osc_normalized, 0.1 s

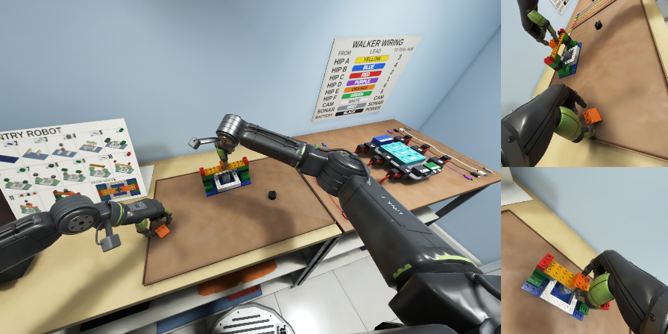R 598 36 118, 0 -2 -100, 96 28 -1, 15, tips 17 26 124, 16 66 125, 7 45 63, -10 43 56, -22 42 51. L 398 250 37, 0 0 -100, -69 73 0, 24, tips 15 -20 124, 15 -74 125, 7 -44 74, -10 -40 66, -22 -39 59. Base. Camera 105 -8 547, 72 -9 -68, -12 -99 0

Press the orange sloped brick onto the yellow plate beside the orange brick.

[-0.007, -0.007, 0.000, 0.000, 0.000, 0.000, 1.00, 0.000, 0.000, 0.000, 0.000, 0.000, 0.000, 0.000, 0.000, 0.000, 0.000, 0.000, 0.000, 0.000, 0.000, 0.000, 0.000, 0.001, -0.014, 0.000, 0.000, 0.000, 0.51, 0.000, 0.000, 0.000, 0.000, 0.000, 0.000, 0.000, 0.000, 0.000, 0.000, 0.000, 0.000, 0.000, 0.000, 0.000, 0.000, 0.000, 0.000]
